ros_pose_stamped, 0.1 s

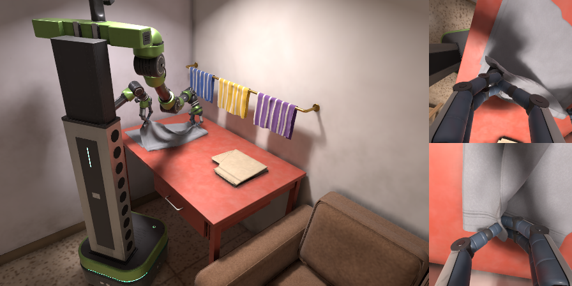R 645 -248 842, 0 0 -100, 21 98 0, 0, tips 0 -6 142, 12 8 144, -12 9 145. L 377 -3 954, 0 0 -100, 97 -22 0, 0, tips 0 4 141, 12 -8 145, -12 -7 145. Base. Camera -1175 -958 1747, 84 26 -47, 32 -95 4
right_pose: {position: {x: 0.6453, y: -0.2477, z: 0.8417}, orientation: {x: -0.107, y: -0.994, z: 0.000, w: 0.000}}
right_gripper: {position: 0.0000}
right_thumb: {thumb_x: 0.0000, thumb_y: -0.0060, thumb_z: 0.1415}
right_index: {index_x: 0.0115, index_y: 0.0084, index_z: 0.1444}
right_middle: {middle_x: -0.0115, middle_y: 0.0089, middle_z: 0.1445}
left_pose: {position: {x: 0.3768, y: -0.0034, z: 0.9543}, orientation: {x: 0.782, y: 0.623, z: -0.001, w: 0.001}}
left_gripper: {position: 0.0000}
left_thumb: {thumb_x: 0.0000, thumb_y: 0.0045, thumb_z: 0.1414}
left_index: {index_x: 0.0115, index_y: -0.0076, index_z: 0.1449}
left_middle: {middle_x: -0.0115, middle_y: -0.0069, middle_z: 0.1448}
base: {forward: 0.0000, left: 0.0000, turn_left: 0.000}

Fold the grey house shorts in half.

right_pose: {position: {x: 0.6457, y: -0.2398, z: 0.8572}, orientation: {x: -0.083, y: -0.997, z: 0.000, w: 0.001}}
right_thumb: {thumb_x: 0.0000, thumb_y: 0.0089, thumb_z: 0.1335}
right_index: {index_x: 0.0115, index_y: -0.0046, index_z: 0.1383}
right_middle: {middle_x: -0.0115, middle_y: -0.0048, middle_z: 0.1383}
left_pose: {position: {x: 0.3745, y: -0.0007, z: 0.9508}, orientation: {x: 0.782, y: 0.623, z: -0.001, w: 0.001}}
left_thumb: {thumb_x: 0.0000, thumb_y: -0.0101, thumb_z: 0.1335}
left_index: {index_x: 0.0115, index_y: 0.0064, index_z: 0.1379}
left_middle: {middle_x: -0.0115, middle_y: 0.0069, middle_z: 0.1383}
base: {forward: 0.0001, left: 0.0001, turn_left: 0.000}
